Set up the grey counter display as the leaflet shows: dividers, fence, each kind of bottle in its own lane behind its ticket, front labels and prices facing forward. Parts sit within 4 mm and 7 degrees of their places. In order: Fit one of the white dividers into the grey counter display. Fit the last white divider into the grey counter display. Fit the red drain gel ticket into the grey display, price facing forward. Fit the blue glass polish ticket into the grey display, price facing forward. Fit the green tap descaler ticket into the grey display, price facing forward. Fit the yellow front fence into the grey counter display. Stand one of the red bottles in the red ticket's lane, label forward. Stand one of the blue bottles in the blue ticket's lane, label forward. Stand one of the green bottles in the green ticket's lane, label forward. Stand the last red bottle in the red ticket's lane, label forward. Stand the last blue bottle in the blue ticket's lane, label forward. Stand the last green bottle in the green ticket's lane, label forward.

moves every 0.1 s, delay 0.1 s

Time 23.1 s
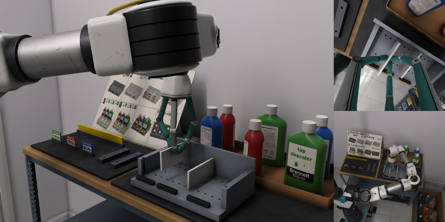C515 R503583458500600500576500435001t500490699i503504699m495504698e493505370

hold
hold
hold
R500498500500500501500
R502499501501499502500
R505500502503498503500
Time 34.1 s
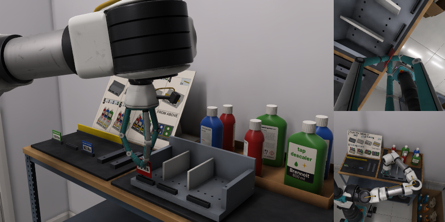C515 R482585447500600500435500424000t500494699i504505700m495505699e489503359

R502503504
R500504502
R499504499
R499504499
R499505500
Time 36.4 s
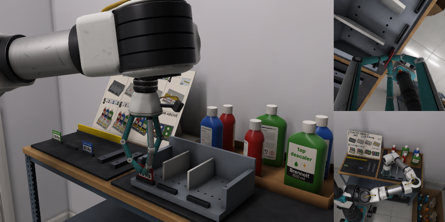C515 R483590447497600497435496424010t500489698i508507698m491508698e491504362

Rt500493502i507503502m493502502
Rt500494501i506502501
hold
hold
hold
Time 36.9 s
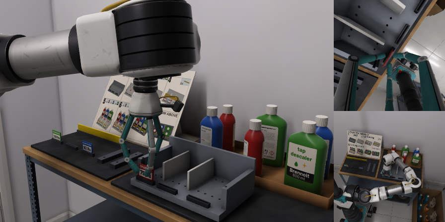C515 R483590447497600497435496424027t500480699i517510699m483510700e491504362

hold
Rt500503501i497498501m503498501
hold
Rt500504501i497498501m504498501
Rt500505500i495497500m505497500
Rt500506499i495497499m506497499
Rt500506499i495497499m505497499
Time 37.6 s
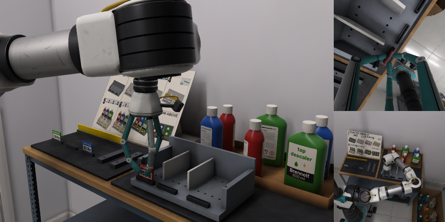C515 R483590447497600497435496424014t500486700i512507700m489507701e491504362

Rm503498499
hold
Rt500501500i499499500
Rt500502500
Rt500503499
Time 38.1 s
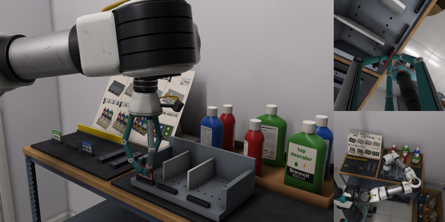C515 R483590447497600497435496424006t500491700i508505700m492505700e491504362

Rt500504499
Ri499498499
Rt500497499i503501499m497502499
Rt500497499
Rt500497499i503501499m496501499
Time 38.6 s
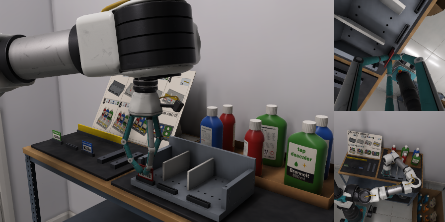C515 R483590447497600497435496424010t500489699i510506699m490506699e491504362

Rt500496500i505503501m495502501
Rt500494501i506503501m494503501
Rt500494501i505503501
Rt500495501
Rt500497500
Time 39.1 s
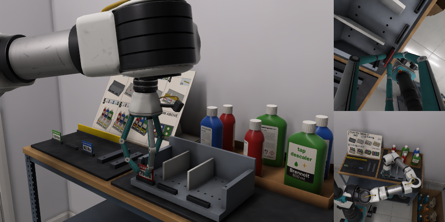C515 R483590447497600497435496424025t500482700i516509700m483510700e491504362

hold
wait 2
R498486500t500499500i501501500m499501500
R498473501
R494459505
R489456511
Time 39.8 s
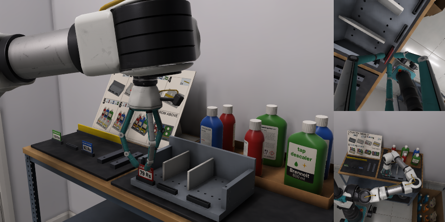C515 R483585448497600497435496424028t500479699i517510700m482510700e491503362

R480463522
R471476532e505477534
R461491543500501499500e506475550
R455502551e506477560
R450509555501501499500e503481569
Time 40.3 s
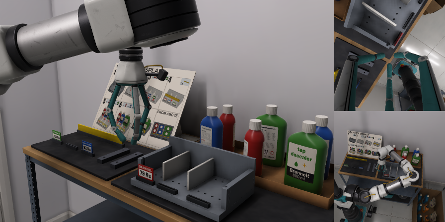C515 R470574463499600496435496424028t500479699i518510700m482511700e493491381

R449510557e499485572
R449510557502500500500e495489571
R449510557502500500500e490492572
R449510556
R449510555502500500500
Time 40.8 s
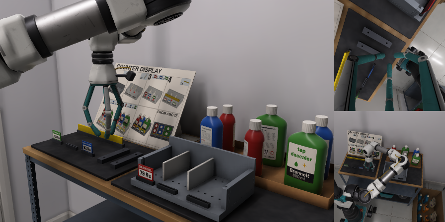C515 R448579489499600497434498425028t500479699i518510700m482511700e490485416

R454512550502501499500
R461514543
R473518530
R484521517e494510521
R493516507e498506509
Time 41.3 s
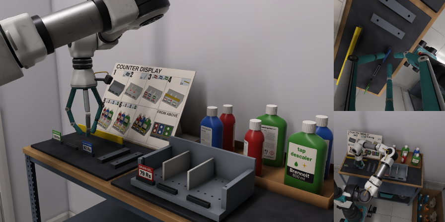C515 R433586507500600498434499425028t500479699i518510700m482511700e482487439

hold
hold
hold
R498507500501499500500t500503500i497498500m503498500
R497515501t500505500i495497500m505497500
R497519501t500505500
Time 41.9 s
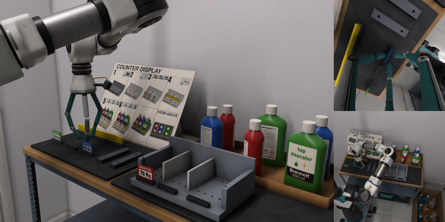C515 R433590508500600500434500425025t500481699i516510700m484510700e482489440

R497517501t500505500i495497500m505497500
R498510500t500505500i495497500m505497500
Rt500505500i495497500m505497500
Rt500505500i495497500m505497500
Rt500505500i495497500m505497500
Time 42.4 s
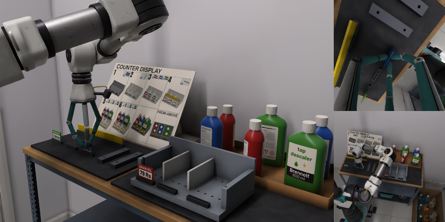C515 R432595508500600500434500425007t500490699i508505700m492505700e482491442

Rt500501500i495497500m505497500
Rt500503499i496497498m504497498
Rt500508496i491494495m509494495
Rt500514494i486491492m514491492
Rm514491493
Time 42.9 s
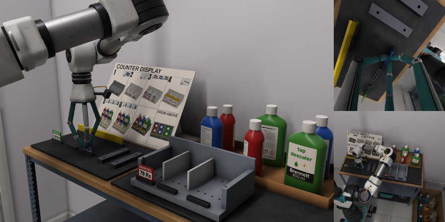C515 R432595508500600500434500425001t500492699i505503699m495503699e482491442

hold
Rt500511496i487491493
R499498500
R499492500
R499483499
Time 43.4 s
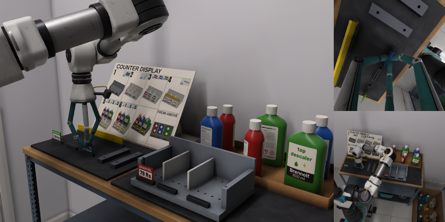C515 R432595508500600500434500425000t500492699i504503699m496503699e482491441

R502470496
R507462491i487490494m513490494
R517464480
R527471469
R537481457e522496440
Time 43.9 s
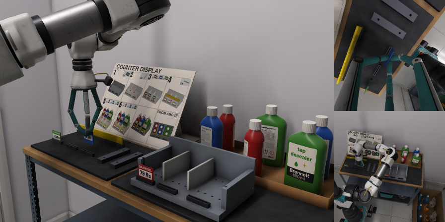C515 R436582504500600500434500425000t500492699i504503699m496503699e485485430

R544487450e522500431
R547490446e519505427
R548490445e516511424
R548490445e511514423
R548491445e506517422
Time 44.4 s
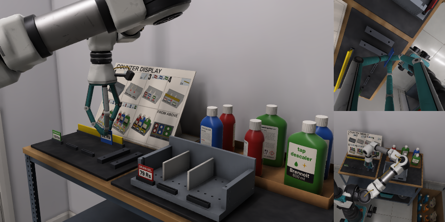C515 R457577481500600501434500425000t500492699i504503699m496503699e493488397

R548492446i488489494m512489494e501521425
R548494445e496524427
R548496445e492528430
R548497446e488529434
R547498447e485529440
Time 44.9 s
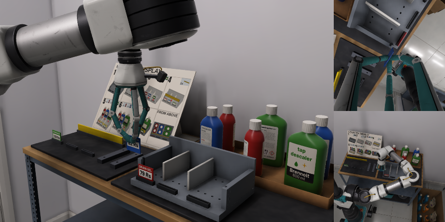C515 R479574455500600501434500425000t500492699i505502699m496502699e490498364

R543500451
R535510460
R525520471
R514527483
R506527493
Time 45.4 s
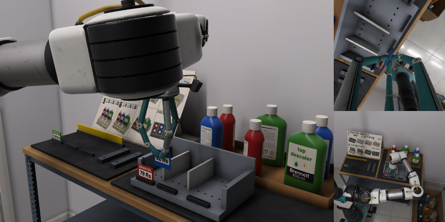C515 R495579436499600500434500425000t500492699i505502699m496502699e485509348

R500519498
hold
hold
hold
hold
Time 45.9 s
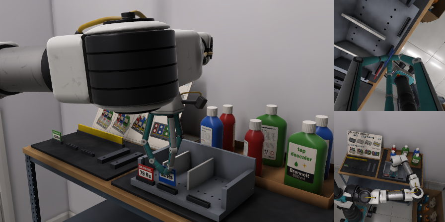C515 R496585435500600500434500425000t500492699i505502699m496502699e484511347

hold
R499498501
Rt500512496i489489494m511489494
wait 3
R499501500500500501500
R499503500
R499505500500500501500
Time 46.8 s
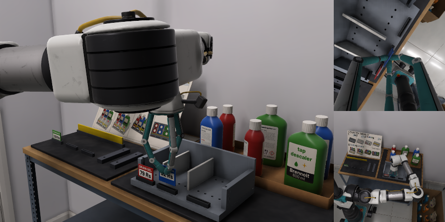C515 R496586435499600500434500425000t500491699i505502699m495502699e485511347

R499505500
R499505500
R499505500
R498505500i486492493m514492493
R498505500
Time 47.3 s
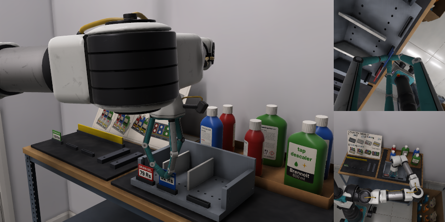C515 R497588435499600500434499425000t500491699i505502699m495502699e485511348

R498504500
R499504500
hold
hold
hold
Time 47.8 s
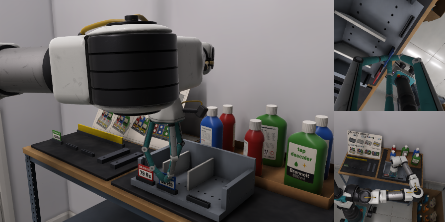C515 R497590435499600500434499424000t500492699i504503699m496503699e485511348

Rt500497499i504502500m497502500
R498500499
Ri504501499m496501499
Rt500496500i504501500m496501500
Rt500494500i505503500m495502500
Rt500494501i506504501m494504501
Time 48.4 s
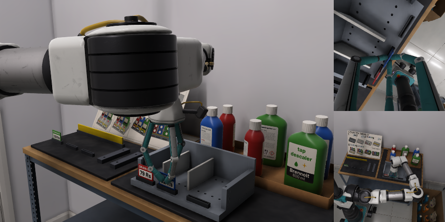C515 R496591435499600500434499425010t500487698i509505698m491505698e485512347

Rt500496501i506504501m494504501
Rt500497501i505503501m495503501
hold
Rm498501500
hold
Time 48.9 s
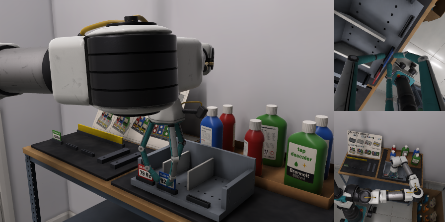C515 R496591435499600500434499425027t500480699i517510699m483510699e485512347

hold
R499487500t500499500
R498474501
R495461504500500500500
R490456508
R481461518
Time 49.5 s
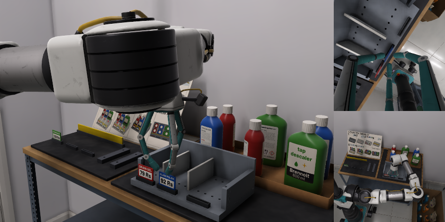C515 R495580436499600500434499425027t500480699i517510699m483510699e485509348

R472472527
R461486539
R453496546
R448502551e514474553
R447504552
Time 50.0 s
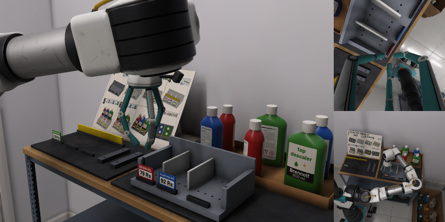C515 R479573454499600499434499425027t500480699i517510699m483510699e491499366

R446504552
R446505552
R446505552501500500500e501485569
R447504552e496486570
R447504551e490486571
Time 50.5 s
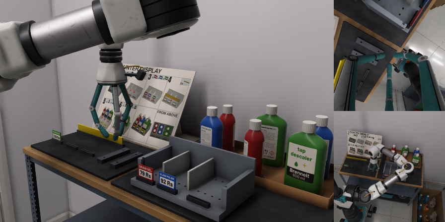C515 R456576478499600499434499425027t500480699i517510699m483510699e493489399

R447504551e486490570
R446504552e481493570
R447505552e477496568
R447504552
R447504552501500500500
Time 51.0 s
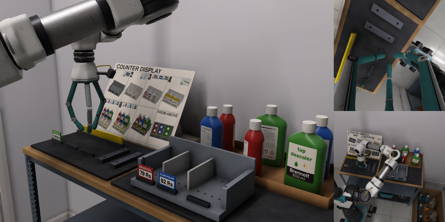C515 R433578502499600499434499425027t500480699i517510699m483510699e484485433

R446504551
R447505551
R447504551
R448505550
R453507545
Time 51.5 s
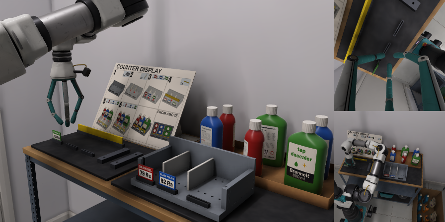C515 R410580525500600499434499425027t500480699i517510699m483510699e466488460

R461510538
R473515526
R484520515e486511514
R493516506
hold
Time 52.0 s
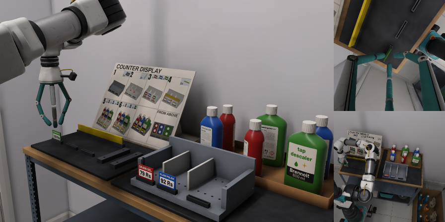C515 R399587537500600499434499424027t500480699i517510699m483510699e455493472

hold
hold
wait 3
R499499499
hold
R499500499
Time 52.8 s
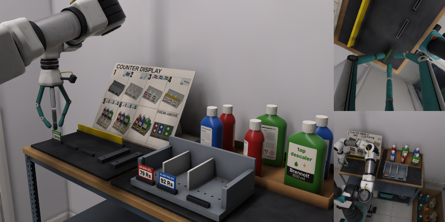C515 R399588537499600500434500424027t500480699i517510699m483510699e456493472

hold
R499500500500500499500
R499499500
R498500500t500502500i498499500m502499500
R498507501t500504500i496498500m504498500
R497515502m504498500
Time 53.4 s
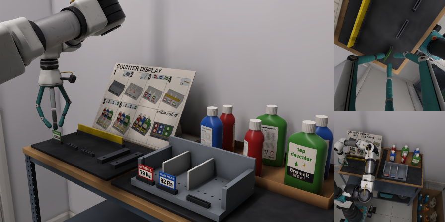C515 R399589537500600500434500424023t500482699i515509699m485509699e455493472

R497519502t500504500i496498500m504498500
R498518501t500504500i496498500m504498500
R498511500t500504500i496498500m504498500
Rt500504500i496498500m504498500
Rt500504500i496497500m504498500
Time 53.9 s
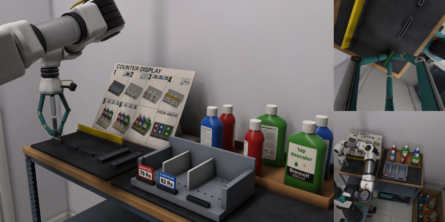C515 R398595537500600500434500425010t500488699i509506699m491506699e455497473

Rt500504500i496497500m504498500
Rt500504500i496497500m504497500
Rt500499500i496497500m504497500
Rt500502499i497498499m502498499
Rt500507497i492495496m507496496
